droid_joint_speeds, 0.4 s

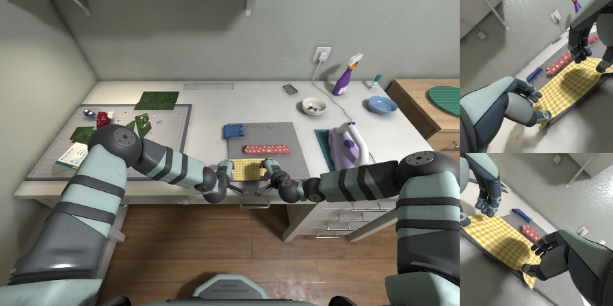R joints 91 37 40 108 -12 51 -55, 539 -130 168, 33 22 -92, 94 0 33, 30, tips 13 18 104, 18 61 105, 3 61 105, -10 61 102. L joints 95 6 44 100 25 57 -8, 533 -8 168, 30 -23 -92, -95 0 -31, 29, tips 13 -19 105, 17 -60 105, 3 -60 105, -11 -60 102. Torso joints 811. Base. Head 0 52. Camera 130 -1 817, 61 0 -79, 0 -100 0

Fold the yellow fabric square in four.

[0.02, 0.01, 0.04, 0.00, 0.12, -0.04, 0.07, 0.58, 0.000, 0.000, 0.000, 0.001, 0.003, 0.000, 0.000, 0.000, 0.000, 0.000, 0.000, 0.000, 0.00, 0.01, 0.04, -0.01, 0.06, -0.05, 0.02, 0.58, 0.000, 0.000, 0.000, 0.000, 0.000, 0.000, 0.000, 0.000, 0.000, 0.000, 0.000, 0.000, 0.001, 0.000, 0.000, 0.000, 0.00, 0.00]
